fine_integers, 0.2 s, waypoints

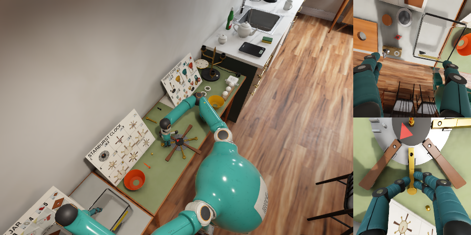R 461 -172 31, 0 1 -100, -63 78 0, 5, tips 0 -12 145, 12 11 146, -12 10 147. L 519 480 291, 0 0 -100, 0 -100 0, 126, tips 0 75 145, 12 -74 147, -12 -74 147. Base. Camera 102 469 1298, 24 -55 -80, -92 -40 0
46140,-17230,3068,-10476,29585,83,520,0,-1197,14499,1151,1080,14620,-1152,985,14654,51864,48041,29126,31410,17,3,12610,0,7514,14544,1152,-7405,14655,-1152,-7405,14655,0,0,0

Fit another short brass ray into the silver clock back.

46094,-17166,2117,-10338,29637,92,0,0,-209,14073,1152,458,14377,-1152,194,14297,51845,47967,29110,31408,10,0,12610,0,7515,14544,1151,-7405,14655,-1151,-7405,14655,21,-15,4
